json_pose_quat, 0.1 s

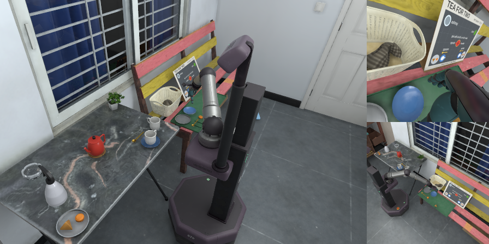R 456 -576 638, -5 8 -99, 61 -79 -10, 96, tips 15 -11 123, 21 103 125, 4 105 126, -12 106 122, -28 102 104. Base. Camera -244 1042 1771, 33 -71 -62, -88 -47 7
{"arm": {"position": [0.456, -0.576, 0.638], "rotation": [0.048, -0.945, -0.323, 0.012], "gripper": 0.096, "thumb": [0.015, -0.011, 0.123], "index": [0.021, 0.103, 0.125], "middle": [0.004, 0.105, 0.126], "ring": [-0.012, 0.106, 0.122], "little": [-0.028, 0.102, 0.104]}, "base": [0.000, 0.000, 0.000]}

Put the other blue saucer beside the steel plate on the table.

{"arm": {"position": [0.455, -0.578, 0.588], "rotation": [0.047, -0.952, -0.302, 0.015], "index": [0.020, 0.105, 0.124], "middle": [0.004, 0.106, 0.126], "little": [-0.028, 0.104, 0.102]}}
